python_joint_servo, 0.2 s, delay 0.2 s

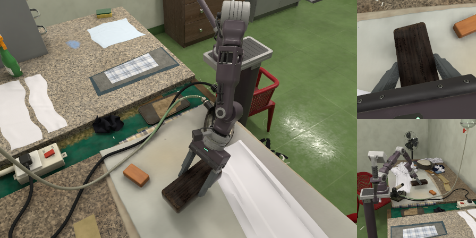R joints -48 55 0 88 116 -22 96, 520 354 78, 54 9 -83, 17 -99 0, 77. Camera 770 707 819, -35 -59 -73, -85 53 -2
arm.servo_j([-0.837, 0.954, 0.000, 1.529, 2.025, -0.392, 1.668])
arm.gripper.move(0.077)

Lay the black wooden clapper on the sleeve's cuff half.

arm.servo_j([-0.841, 0.939, -0.001, 1.549, 2.013, -0.382, 1.669])
arm.gripper.move(0.067)
